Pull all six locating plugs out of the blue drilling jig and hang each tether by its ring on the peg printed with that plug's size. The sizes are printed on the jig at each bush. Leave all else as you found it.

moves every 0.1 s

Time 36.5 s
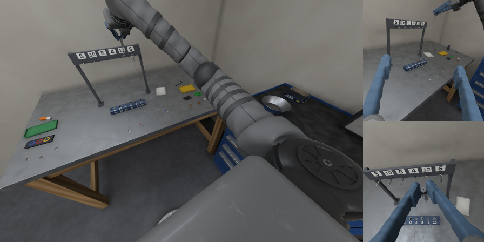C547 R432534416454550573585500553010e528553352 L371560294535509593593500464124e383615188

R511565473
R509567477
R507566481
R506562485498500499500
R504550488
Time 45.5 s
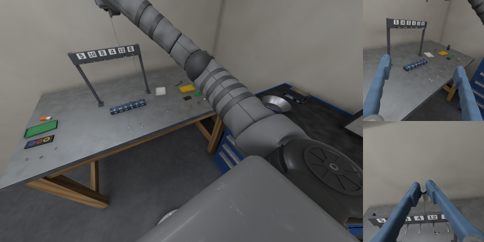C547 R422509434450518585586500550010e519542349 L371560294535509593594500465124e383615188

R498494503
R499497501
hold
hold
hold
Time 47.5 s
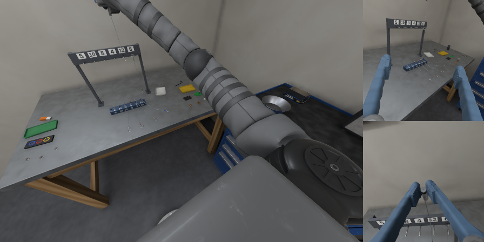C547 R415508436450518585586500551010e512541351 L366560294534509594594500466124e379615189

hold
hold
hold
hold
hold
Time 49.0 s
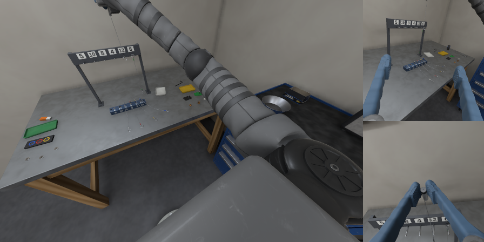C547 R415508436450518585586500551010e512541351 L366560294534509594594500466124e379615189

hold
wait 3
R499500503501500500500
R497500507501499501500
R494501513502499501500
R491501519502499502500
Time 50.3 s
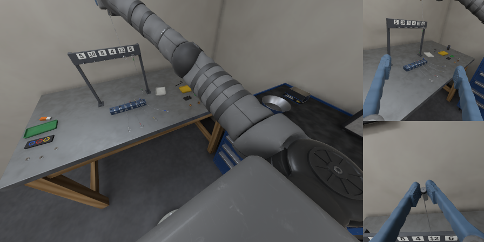C547 R408509449447512584585500553010e503535345 L366560295534509594594500466124e379615189

R494500514
R497500508
hold
hold
R500499500
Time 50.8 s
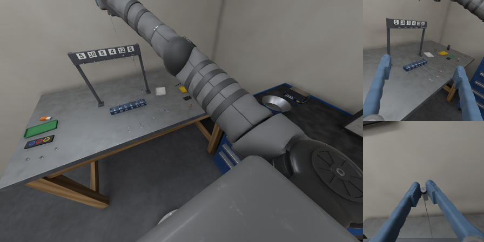C547 R407509452447510584584500554010e497531341 L366560294534509594594500466124e379615189

hold
hold
hold
hold
hold
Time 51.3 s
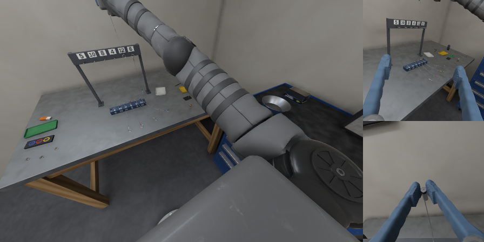C547 R407509452447510584584500554010e497530341 L366560294534509594594500466124e379615189

hold
hold
hold
hold
hold
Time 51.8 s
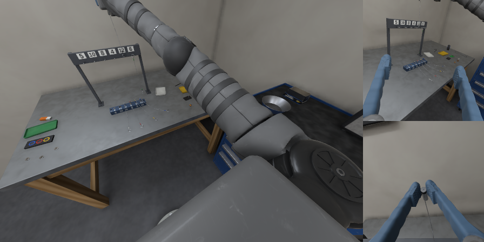C547 R407509452447510584584500554010e497530341 L366560294534509594594500466124e379615189

hold
hold
hold
hold
hold
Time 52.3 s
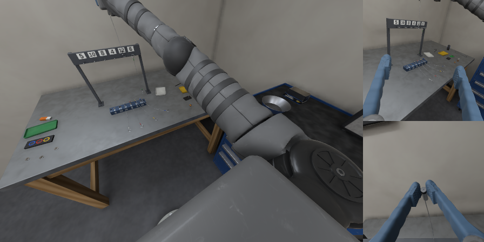C547 R407509452447510584584500554010e497530341 L366560294534509594594500466124e379615189

hold
R505502494497497498500
R510505488494494495500
R518507481490490492500
R521510476488487490500
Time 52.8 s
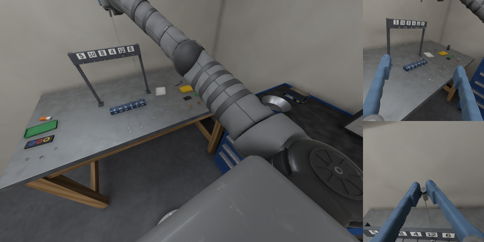C547 R410511448442519579581499559010e503534345 L366560294534509594594500466124e379615189

R523511471487485488500
R525515468486484488500
R527520463486484488500
R528526458487484488500
R527534455489486489500
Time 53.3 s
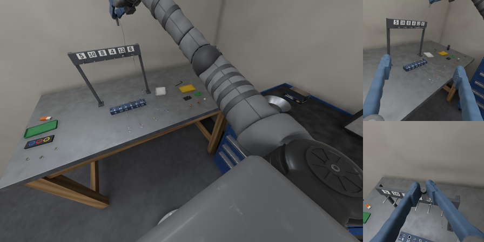C547 R421518434432542561567499575010e519539353 L366560294534509594594500466124e379615189

R525540454491490491500
R520547456493495493500
R515551458495499495500
R510553462496503496500
R506550467497505497500
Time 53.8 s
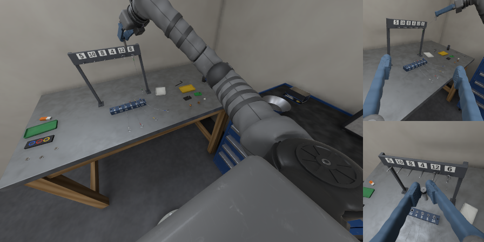C547 R429538416434551555564500577010e534553357 L366560294534509594594500466124e379615189

R504541474498505498500
R502530481499504499500
R501517489499503500500
hold
hold
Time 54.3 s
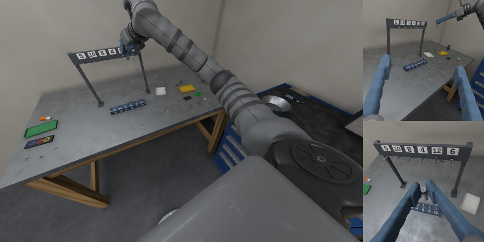C547 R430547410437553558568500573010e538560357 L366560294534509594594500466124e379615189

hold
hold
hold
hold
hold
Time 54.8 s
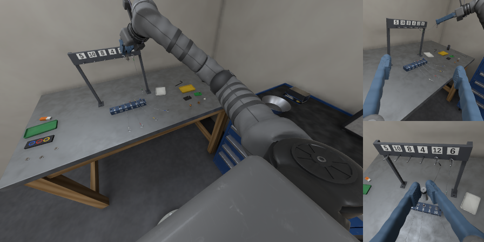C547 R430547410437553558568500573010e538560357 L366560294534509594594500466124e379615189

hold
hold
hold
hold
hold
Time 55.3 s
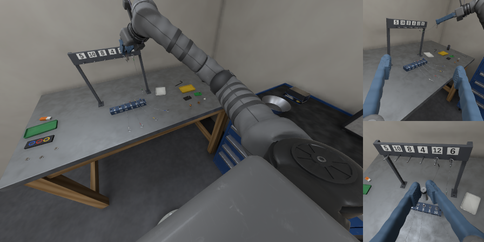C547 R430547410437553558568500573010e538560357 L366560294534509594594500466124e379615189

hold
hold
hold
hold
hold
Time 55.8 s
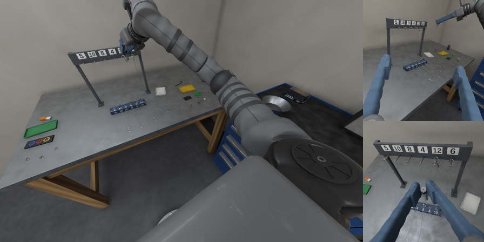C547 R430547410437553558568500573010e538560357 L366560294534509594594500466124e379615189

hold
hold
hold
R500509499500501500500
R500519498500503500500
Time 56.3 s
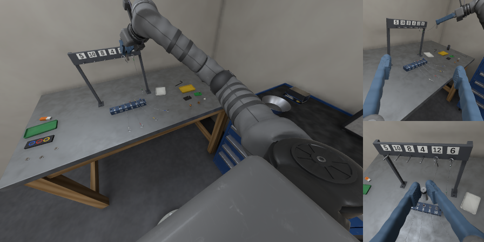C547 R436548408438553559569500572010e544560354 L371560294535509593593500465124e383615188

R500535496500506500500
R500548496500508500500
R499558497501510500500
R497564501502511501500
R494565507505513503500
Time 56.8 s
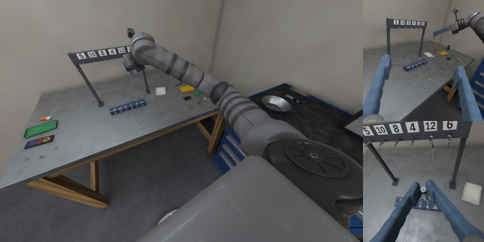C547 R429570409445552566577500564010e539571356 L366560294534509594594500466124e379615189

R492564513507514505500
R489561520509514506500
R487559526511513507500
R484556531512510507500
R483553535514507508500
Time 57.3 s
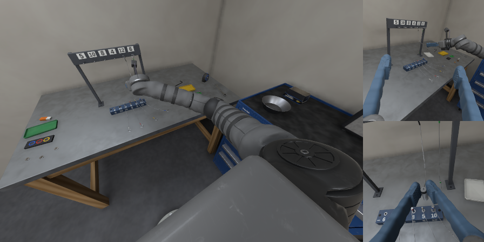C547 R430595418456537582588500547010e540586347 L371560294535509593594500465124e383615188

R482548536514504508500
R482543535513502507500
R485534528511501505500
R489524521508500504500
R494514512
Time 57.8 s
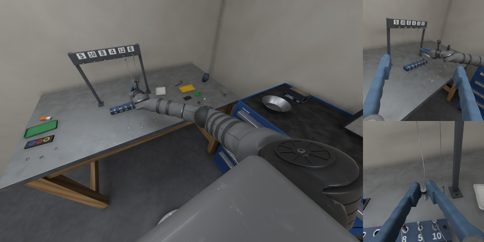C547 R424610430456520588589500545010e531594342 L371560294535509593594500465124e383615188

hold
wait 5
R500499501
hold
hold
hold
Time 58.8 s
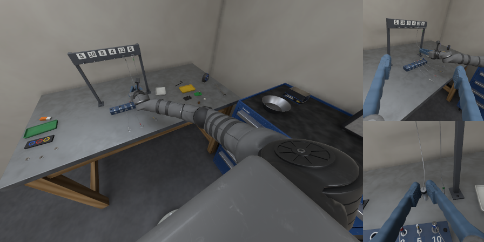C547 R417611433455519587589500546010e524594344 L366560294534509594594500466124e379615189

R498504504498499499500
R495509509495498497500
R491517517491497495500
R488524523488496493500
R486526526486495492500
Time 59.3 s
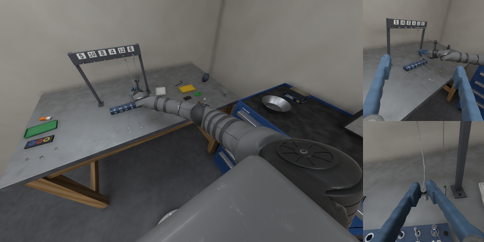C547 R414616437453528584587500549010e519590345 L366560295534509594594500466124e379615189

R487526526486495492500
R489521522488496493500
R492514516491497495500
R496506510
hold
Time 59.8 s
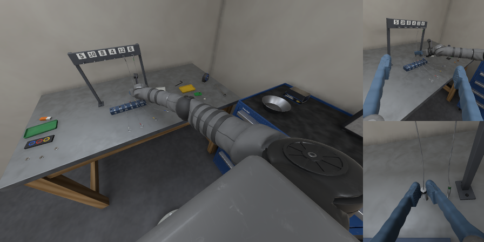C547 R417624444453545576585500552010e509579340 L371560294535509593594500465124e383615188

hold
hold
hold
hold
hold
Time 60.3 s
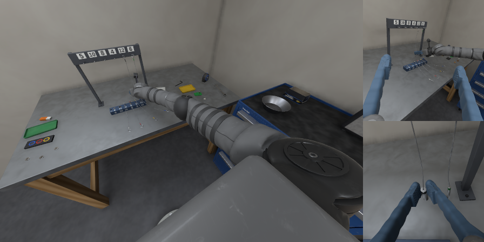C547 R410624446452545575585500553010e502578342 L366560294534509594594500466124e379615189

R499501499
hold
hold
hold
R500501500500500500516
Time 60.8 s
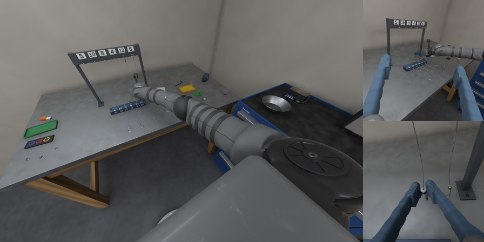C547 R410625446452545575585500553010e501578342 L366560294534509594594500466124e379615189

hold
R500500500
hold
hold
hold
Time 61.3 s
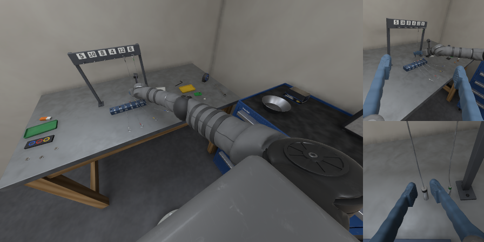C547 R410625446452545575585500553026e501578342 L366560294534509594594500466124e379615189

R501500499
R504497493
R509494485
R514488472499500500500
R514485460499500500497
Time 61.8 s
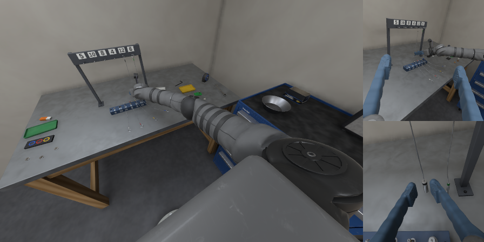C547 R412623442453545575585500553026e511581345 L366560294534509594594500466124e379615189

R499486451498500499500
R480491447497500498500
R463496446496500497500
R458501449496500497500
R466511461
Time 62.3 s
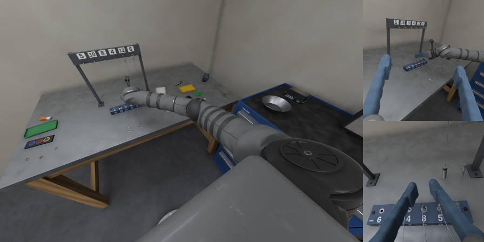C547 R413619422454549574585500552023e520585343 L371560294535509593593500464124e383615188

R477520475498500499500
R489526488
R496524495
R499517498
hold
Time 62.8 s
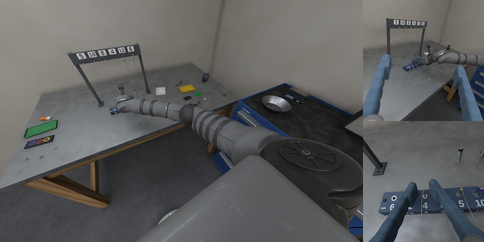C547 R406628413455551573585500552023e514588339 L371560294535509593593500465124e383615188

hold
hold
hold
hold
hold
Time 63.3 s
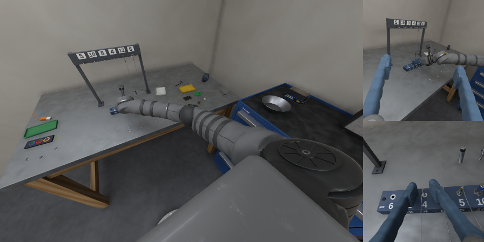C547 R399629414454551573585500553023e508589341 L366560294534509594594500466124e379615189

R500500500
hold
hold
hold
hold
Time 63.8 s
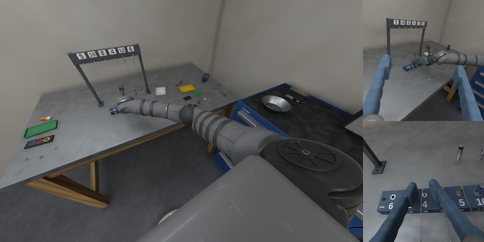C547 R399629414454551573585500553023e508589341 L366560294534509594594500466124e379615189

hold
hold
hold
hold
hold
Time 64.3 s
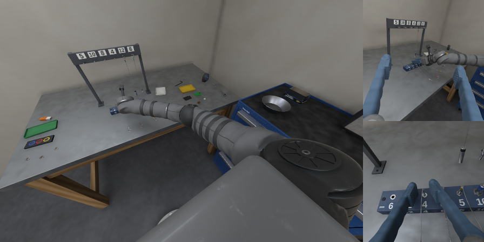C547 R399629414454551573585500553023e508589341 L366560294534509594594500466124e379615189

hold
hold
hold
hold
hold
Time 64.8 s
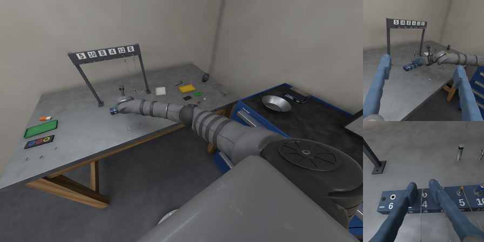C547 R399629414454551573585500553023e508589341 L366560294534509594594500466124e379615189

hold
hold
hold
hold
hold
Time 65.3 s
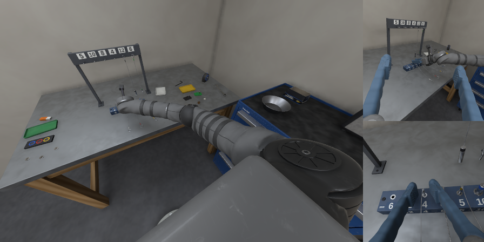C547 R399629414454551573585500553023e508589341 L366560294534509594594500466124e379615189

hold
R500500500500500500477
hold
hold
hold
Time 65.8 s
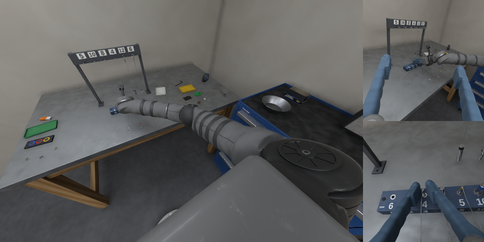C547 R399629414454551573585500553003e508589341 L366560294534509594594500466124e379615189

hold
R500500500
hold
R500495500
R500489500
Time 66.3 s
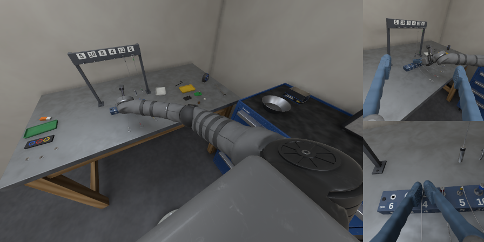C547 R406628413455551573585500552002e514589339 L371560294535509593593500465124e383615188

R500479499
R501471496
R505465486499498499500
R509463472499496499500
R512462459499494499500
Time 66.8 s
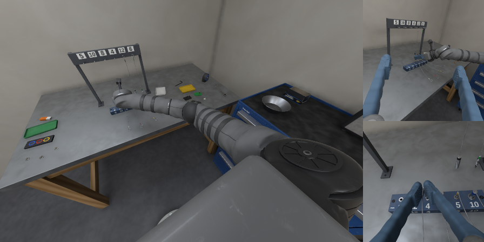C547 R407617409454552572584500554002e518586342 L371560294535509593593500464124e383615188

R514462452499492499500
R516462448499492499500
R518463446499492499500
R520464445498493499500e523494509
R522465445498493498500
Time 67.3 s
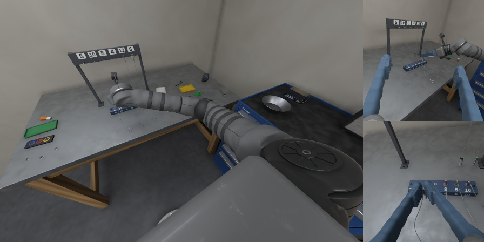C547 R407601389446552566577500564002e524586348 L366560294534509594594500466124e379615189

R524467445498494498500
R526470445497495497500
R525469451498496498500
R522468459498497498500
R515465472
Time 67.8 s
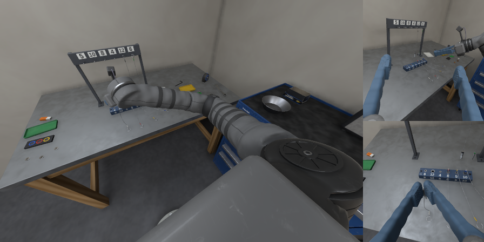C547 R417587368442555560572500569002e529582351 L366560294534509594594500466124e379615189

R509463485
R503464497500500500500
R499465506501500501500
R497468514502501502500
R495471520503502502500
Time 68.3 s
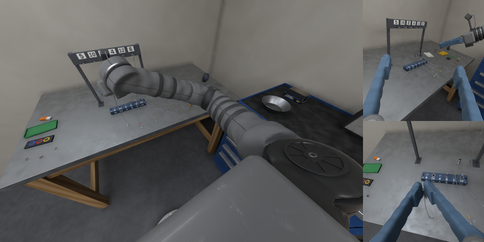C547 R419572366442555560572500569002e527574353 L366560294534509594594500466124e379615189

R493471526504502503500e495490502
R492468531505502504500
R491463537506503505500
R491459541506503506500
R490455544507503506500
